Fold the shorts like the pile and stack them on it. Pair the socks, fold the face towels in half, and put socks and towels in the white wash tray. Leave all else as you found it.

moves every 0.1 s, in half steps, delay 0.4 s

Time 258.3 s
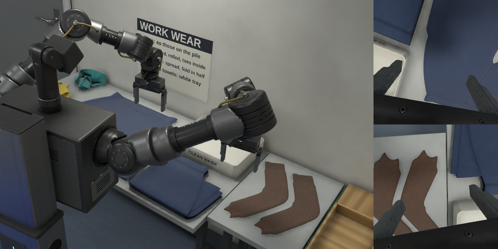C532 R563726550500600500410500544110e556638492 L480716627500600500410500544110e417629610

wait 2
R501498498
R503498495501498498500
R505496491501496498500
R507496488504494498500
R510494487504494498500e498502477
R512494484504492498500e494500475
R514494481504492498500e493500472
R515496479505490496500e496508465
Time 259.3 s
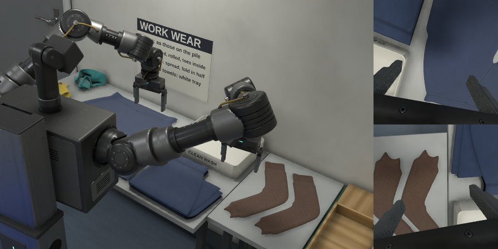C532 R564725549501600501409500542110e556638489 L480716627500600500410500544110e417629609

R515496476506488494500e496510460
R516496474506486494500e495512459
R514498473508484495500e494516456
R514500473508482495500
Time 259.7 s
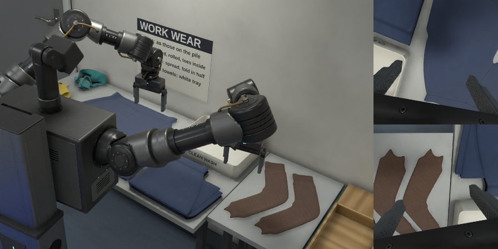C532 R567724545503600504407501536110e555639483 L480716627500600500410500544110e417629609

R511502474508480495500
R510506476506478494500
R509508477507476493500
R507510481509474494500
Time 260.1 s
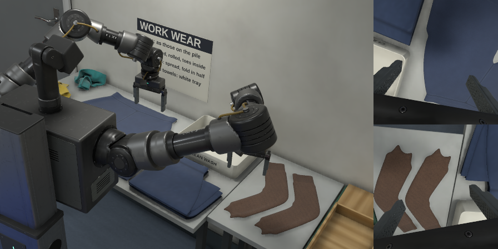C532 R570724541505599509404502528110e554643474 L480716627500600500410500544110e417629609

R504514486509470494500
R501516491509468494500
R499518497507466493500e502544471
R496520502508464491500e506556475
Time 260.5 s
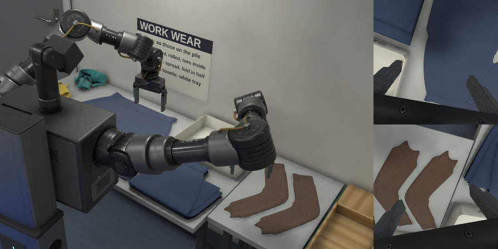C532 R572725536507599515401505513110e554650465 L480716627500600500410500544110e417629610

R494522510508460491500e510562480
R492520516509458489500e508556486
R488520523510456487500e509556494
R486518531509454485500e511556497
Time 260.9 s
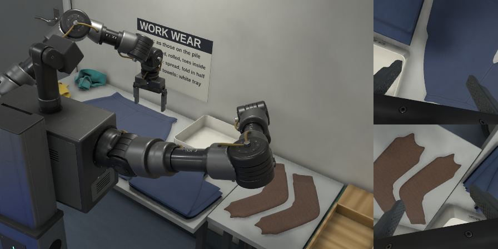C532 R572729535507597524401510488110e554659459 L480716627500600500410500544110e417629609

R486514538508452484500e515548507
R485510543507450481500e517546515
R485506547508448479500e517544522
R483500551507446476500e519540526
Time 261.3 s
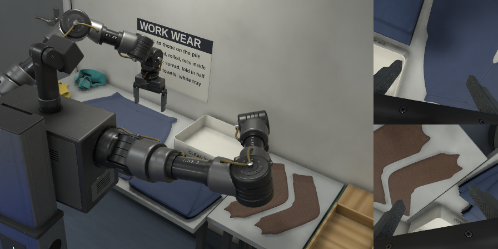C532 R570733538506595531409518463110e556670457 L480716627500600500410500544110e417629609

R482496552507446474500e521532531
R482490557505446473500e519524538
R480488558505448473500
R477488564504448474500
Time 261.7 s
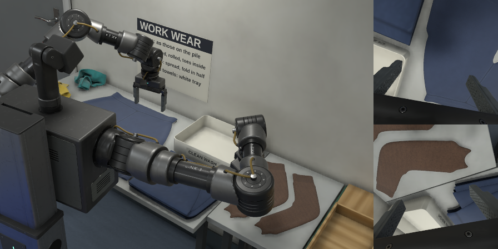C532 R567735547507592539430532436110e559678461 L480716627500600500410500544110e417629610

R471490569502450478500e524504564 Le500500500
R466492575497454482500e526494580
R459492583493456484500e526476596
R453494588490460487500e524460609
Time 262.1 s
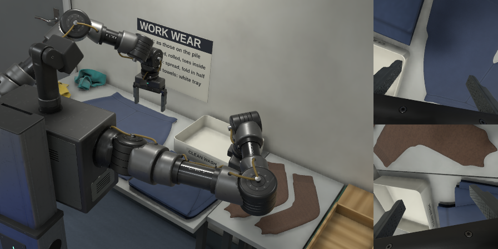C532 R563733560508589545469546416110e563683470 L480716627500600500410500544110e417629609

R455498578485470491500e516454611
R461496567483476490500e506438609
R471494555481482488500e495432603
R482488545482486484500e486424595
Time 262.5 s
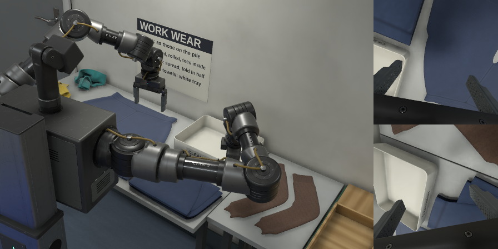C532 R556732575504590544500544410110e568679487 L480716627500600500410500544110e417629609

R491482537481490481500e479418583
R502476527482492480500e470416575
R513470520483496478500e464412562
R522464514484498476500e460416553
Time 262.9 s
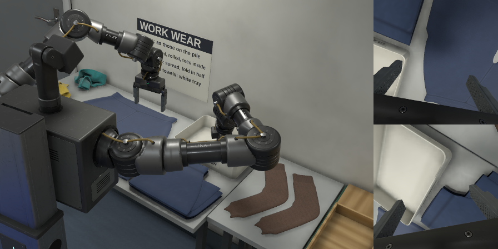C532 R550731586505594535515534407110e568666508 L480716627500600500410500544110e417629609

R527460510485502474500e457420547
R530458504488504474500e455426538
R532454501490504475500e456430529
R532454498492506479500e458438523
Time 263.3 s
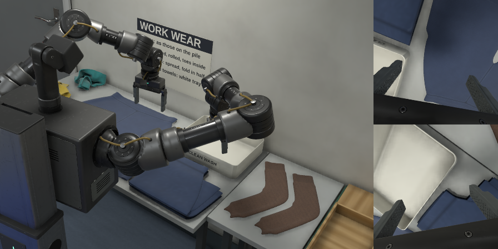C532 R551726591517596524523519405110e561649521 L480716627500600500410500544110e417629609

R530454497494506480500e461444518
R528458496495506481500e463452515
R526460495494506482500e465458511
R520468494497506486500e471468508
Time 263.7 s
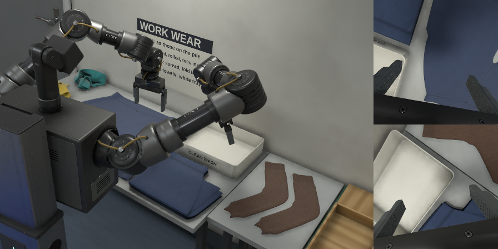C532 R557718592533593515523508403110e552636527 L480716627500600500410500544110e417629609

R515474495497504489500e478474505
R512480496498502492500e485482502
R508488498e489490503
hold
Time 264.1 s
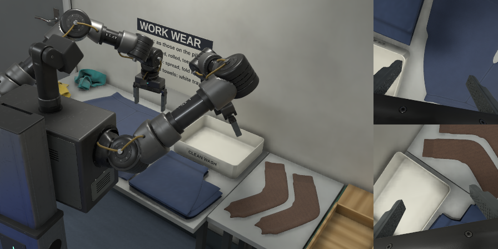C532 R562710591545589510519502402110e546628529 L480716627500600500410500544110e417629609

hold
hold
B500500503
B501500511
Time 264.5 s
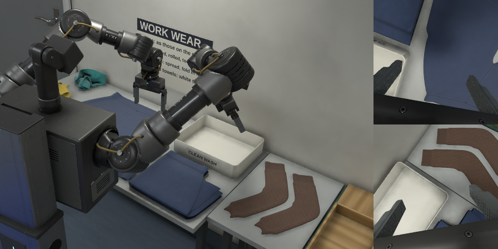C532 R564706590549587509518500402110e544625529 L480716627500600500410500544110e417629609

B503500523
L496500502 B504500536
R497500505 B505500547
B506500557
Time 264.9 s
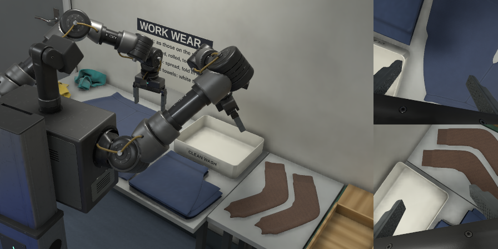C532 R564706592549587510519500402110e543625531 L479716628500600500410500543110e416629610

R496498502 L497500501 B507500566
B508501573
L496500502 B509501578
B509501581
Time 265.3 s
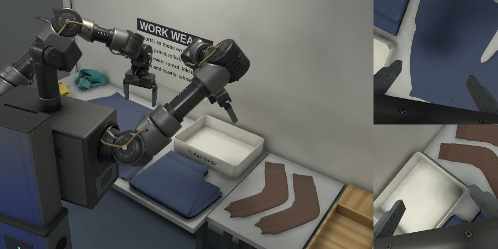C532 R554706613547587515531500405110e541625550 L465716638500600500405500531110e405629612

R497498501 B509501582
B509501581
R498498499 B509501578
B508501575
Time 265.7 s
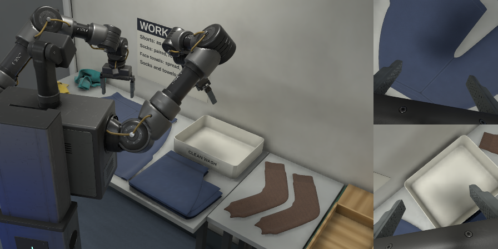C532 R530706646543587525551500414110e532625581 L438716651500600500400500510110e385629612

B507501567
B506500558
B506500550
R504500498 L503498499 B505500539
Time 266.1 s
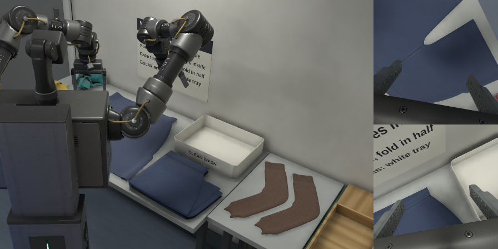C532 R499706673536587534569500428110e515625611 L408716657500600500401500487110e365629608

L503500499 B503500527
R504500498 L503500499 B501500514
R505498496 L506498499
L506498499
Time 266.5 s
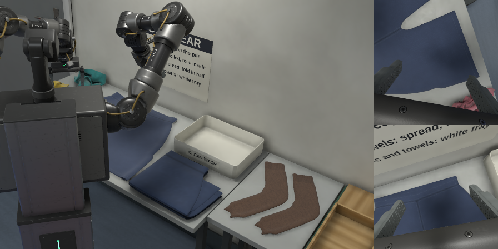C532 R474706688530587540580500440110e501625628 L386716658500600500404500472110e353629602

R503500499
hold
hold
hold
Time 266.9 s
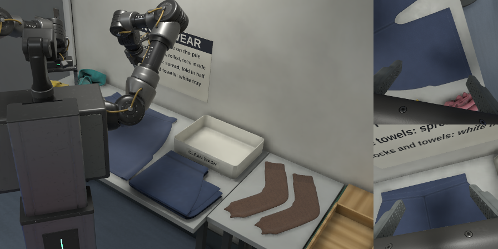C532 R472706689530587540581500441110e498625630 L385716657500600500405500470110e351629601

hold
R500502500 L500502500
R500512500e500512500 L500512500e500512500
R500528500e500528500 L500528500e500528500
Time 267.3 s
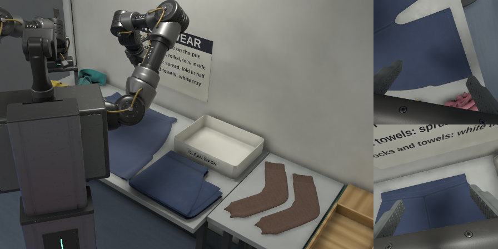C532 R472706689530587540581500441110e499625630 L385716657500600500405500470110e351629601

R500542500e500542500 L500542500e500542500
R500548500e500546500 L500546500e500546500
R500542500e501544498 L500542500e501544498
R498526499e501530498 L498526499e501530498
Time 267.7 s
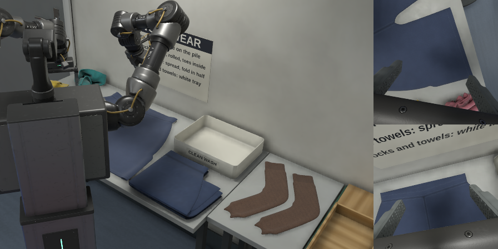C532 R472710689530587540581500441110e499627630 L385720657500600500405500470110e351632601

hold
hold
hold
hold
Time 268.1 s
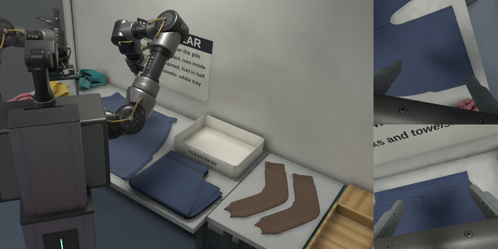C532 R472717689530587540581500441110e499636630 L385727657500600500405500470110e351640601

L500502500
R499502502500500500496 L498502499500498500496
R487504510 L489502503501484498500
R470508522501500498493 L478502505499470497494
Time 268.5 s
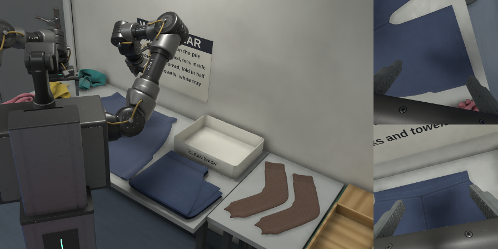C532 R472717689530587540581500441110e499636630 L385727657500600500405500470110e351640601

R460512531504500498500 L469504509499460497500
R457514532504500498496 L467506508499460497496
R462514531504500498500 L470506507499458497500
R466514528503500499496 L471506505499460497496
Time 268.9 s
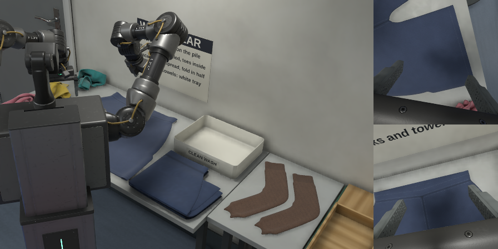C532 R469718691530586540581500441102e496636632 L383727658501600500409501458102e349640602

R465516530503500499500 L472508507500458496500
R464518532504500498495 L471512505500458496496
R464518532 L471512508499460497500
R467518531504498498496 L471512508499460497496
